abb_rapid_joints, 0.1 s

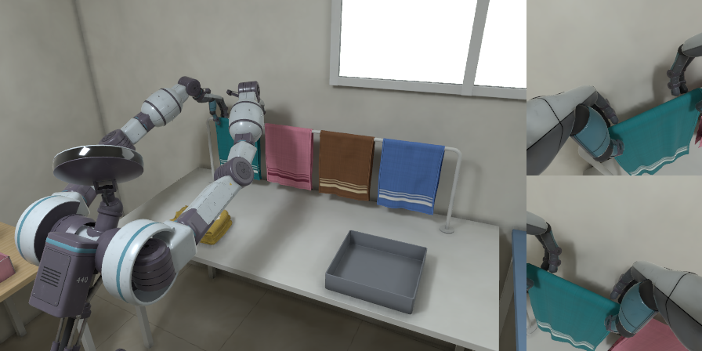R joints 129 2 -35 36 36 -78 25, 1080 -14 1175, 12 21 -97, 99 -1 12, 36, tips 21 30 153, 29 86 155, 6 87 154. L joints 137 20 -71 40 75 -68 23, 1081 175 1172, 11 -21 -97, -99 0 -11, 36, tips 21 -30 153, 30 -86 155, 6 -86 154. Torso joints 291. Base. Camera -558 -940 1816, 79 43 -44, 46 -89 -4
T_ROB_R: MoveAbsJ [129.3,1.6,-35.3,36.4,36.3,-77.8,25.1], vmax, fine, tool0;
T_ROB_R: g_MoveTo 36.4;
T_ROB_R: Set_thumb [21.0,29.7,153.1];
T_ROB_R: Set_index [29.4,86.4,154.6];
T_ROB_R: Set_middle [5.6,86.6,154.1];
T_ROB_L: MoveAbsJ [137.2,20.2,-70.8,40.1,75.0,-68.4,22.7], vmax, fine, tool0;
T_ROB_L: g_MoveTo 36.1;
T_ROB_L: Set_thumb [21.4,-29.6,153.2];
T_ROB_L: Set_index [29.8,-85.9,154.9];
T_ROB_L: Set_middle [5.5,-86.4,154.1];
Set_torso [291.5];
Set_base [0.0,0.0,0.0];

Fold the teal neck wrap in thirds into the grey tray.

T_ROB_R: MoveAbsJ [129.3,1.5,-35.2,36.1,36.5,-77.9,25.0], vmax, fine, tool0;
T_ROB_R: g_MoveTo 36.3;
T_ROB_R: Set_index [29.4,86.5,154.6];
T_ROB_R: Set_middle [5.6,86.1,154.2];
T_ROB_L: MoveAbsJ [137.0,20.2,-70.8,40.1,74.9,-68.5,22.7], vmax, fine, tool0;
T_ROB_L: g_MoveTo 36.2;
T_ROB_L: Set_thumb [21.5,-29.3,153.2];
T_ROB_L: Set_middle [5.5,-85.9,154.2];
